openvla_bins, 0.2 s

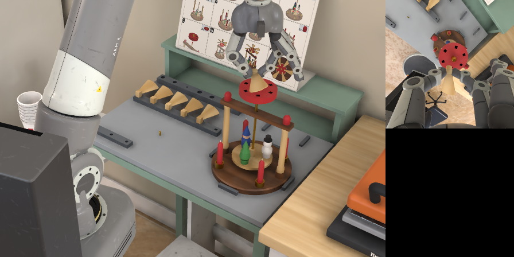R 145 -138 1477, 3 78 62, 100 -6 3, 9, tips 0 -19 176, 30 99 175, 0 13 178, -30 95 176. Camera 1095, 2 -81 -59

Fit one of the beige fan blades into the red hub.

132 138 125 128 145 140 0 128 128 128 128 128 128 128 128 128 128 128 128
